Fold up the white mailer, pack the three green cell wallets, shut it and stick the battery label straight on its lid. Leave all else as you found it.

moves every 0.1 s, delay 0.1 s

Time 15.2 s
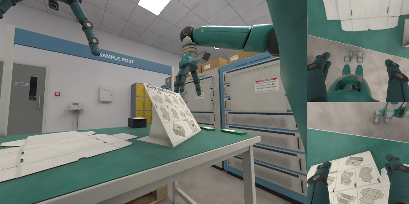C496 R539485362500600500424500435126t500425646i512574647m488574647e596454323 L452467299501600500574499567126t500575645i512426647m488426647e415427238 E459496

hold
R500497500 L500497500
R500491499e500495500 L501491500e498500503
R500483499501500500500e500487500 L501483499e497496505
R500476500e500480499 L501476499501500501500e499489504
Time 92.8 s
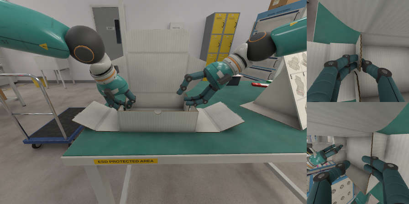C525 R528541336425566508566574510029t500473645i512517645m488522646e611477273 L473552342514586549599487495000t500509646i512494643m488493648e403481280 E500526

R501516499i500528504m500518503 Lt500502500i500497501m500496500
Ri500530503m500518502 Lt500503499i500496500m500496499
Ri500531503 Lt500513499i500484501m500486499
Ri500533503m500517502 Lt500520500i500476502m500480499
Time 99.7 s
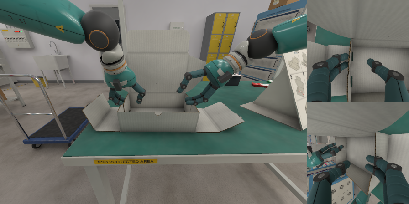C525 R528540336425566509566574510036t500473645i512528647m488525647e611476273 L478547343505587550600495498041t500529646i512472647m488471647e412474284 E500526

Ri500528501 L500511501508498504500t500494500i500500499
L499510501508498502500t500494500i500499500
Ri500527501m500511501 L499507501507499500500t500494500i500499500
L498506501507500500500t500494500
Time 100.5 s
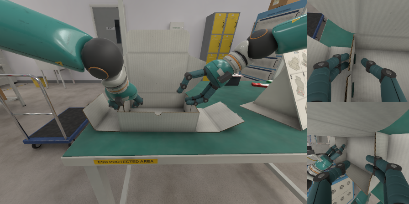C525 R528540336425566509566574510036t500473645i512527647m488525647e611476273 L477551342500575566600500501026t500515646i512472647m488471647e411480283 E500526

Lt500494500
Ri500525501 Lt500494500
Lt500498499i500502500m500502500
R501517499 L500502502t500495497i500506499m500506499
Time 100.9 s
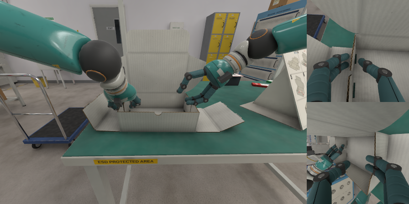C525 R528540336425566509566574510036t500473645i512527647m488525646e611476272 L476551342499574567600500501019t500508646i512472647m488471647e411480283 E500526

R500512499498500500500i500524501 L496501503t500498500i500505500m500505500
R499505499499500499500 L491500503i500505500m500505500
R498497499m500511502 L493499502i500504500m500504500
R497489499i500519501m500508501 Li500505500m500505500
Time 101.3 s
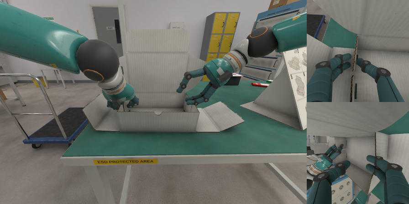C526 R528539335427567509568573510042t500473645i512533648m488531647e612474272 L474551343500574567600500501012t500506646i512477647m488476647e408480282 E500526

R498479499i500511500m500502500 L499501501i500505500m500505500
R499471500i500501500m500493499 L499502500i500505500m500505500
R500480499i500486499m500491499 L498503499i500505500m500505500
R500494499i500480498m500492499 L499504499499500500500i500505500m500505500
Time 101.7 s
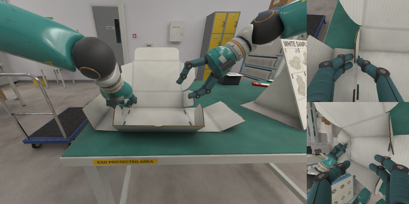C526 R527529335426567509567573510049t500473645i512547649m488532648e613469271 L473550343500574567600500501006t500505646i512483647m488482647e408479282 E500526

Ri500482498 Li500505500m500505500
Li500505500m500505500
R500502500 Li500505500m500505500
Ri500498500 Li500505500m500505500
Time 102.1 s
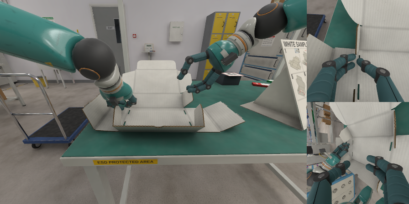C526 R527528335426567508567573510036t500473645i512527647m488526647e613469271 L473551342500575567600500501000t500505646i512489647m488487647e408479282 E500526

L500502499i500505500m500505500
R500502499i500499500 L499502497i500505500m500505500
Lm500505500
Lt500495497i500503498m500503498
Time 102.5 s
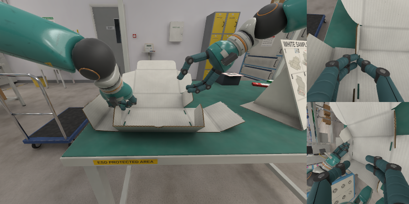C526 R527529335426567508567574510036t500473645i512526647m488526647e613469271 L473551342500575567600500501000t500505646i512494647m488493647e408479282 E500526

L500502500t500492496i500505497m500505497
Lt500490495i500507497m500506497
R502502501500500498500 L500498500t500492496
R507503507501501494500 L500489500t500500498i500500499m500500499e499489501
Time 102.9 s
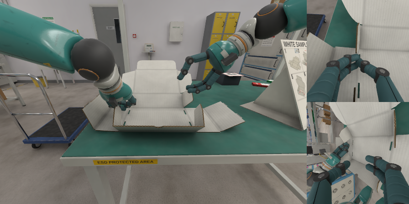C526 R528529335427567508568573510036t500473645i512526647m488526647e613469271 L473550342500575566600500501000t500503644i512496646m488495646e408479282 E500526

R514504514501502490500 L499477501t500511500i500491500m500491500
R520505520501503486500 L498469502499502497500t500516501i500486501m500486501
R523509523502503484500 L497470505497505495500t500515502i500487501
R520514523502503485500e484490511 L496484512496506493500
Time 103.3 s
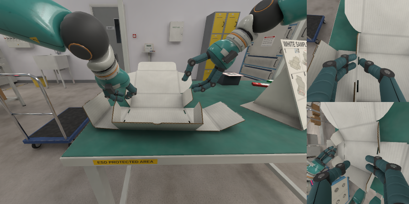C526 R536531343440579513580559509036t500473645i512526647m488526647e609464274 L472539343505576565600496497015t500517645i512485646m488484646e404471280 E500526

R515520520501503488500 L497500517496506493500
R508522517501502493500 L499512518
R503522511 L502516516
R501517506 L503516511500501499500
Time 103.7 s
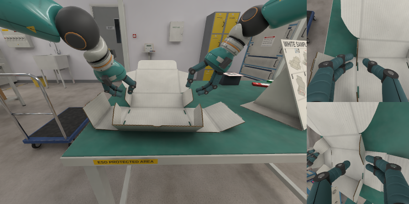C526 R540540350450585515587549508036t500473645i512526647m488526647e603466278 L472541350513577562599490492022t500520646i512481646m488481647e403472280 E500526

R500510504 L502510507
R499504502 L501505503
hold
hold
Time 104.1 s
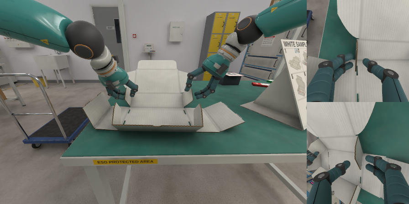C526 R540542351450585515587549508036t500473645i512526647m488526647e602468279 L473544352514577562599489492022t500520646i512481646m488481647e404474280 E500526

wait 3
R500499500 L499500501
L499499501
hold
hold
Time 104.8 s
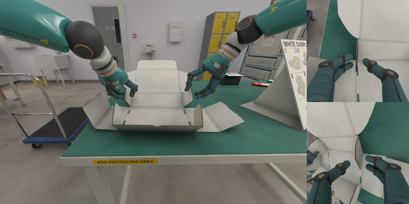C526 R540542351450585515587549508036t500473645i512526647m488526647e602467279 L473544352514577562599489492022t500520646i512481646m488481647e404474280 E500526

Lt500498500i500501500m500502500
Lt500495500i500505500m500505500
Lt500495500
Lt500495500i500505500m500505500
Lt500495500i500505500m500505500
Lt500495500i500505500m500505500
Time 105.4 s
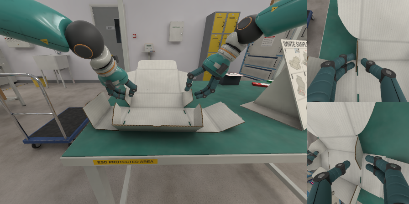C526 R540542351450585515587549508036t500473645i512526647m488526647e602467279 L473544352514577562599489492011t500514646i512486647m488486647e404474280 E500526

Lt500495500i500505500m500505500
Lt500495500i500505500m500505500
Lt500495500i500505500m500505500
Lt500498499i500501499m500502499
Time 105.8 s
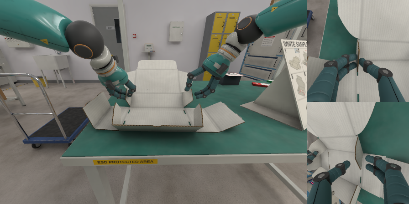C526 R540542351450585515587549508036t500473645i512526647m488526647e602467279 L473544352514577562599489492001t500509646i512491647m488491647e404474280 E500526

Lt500489494i500508496m500509496
Lt500480488i500515492m500516492
Lt500475484i500519490m500520489
Lt500476486
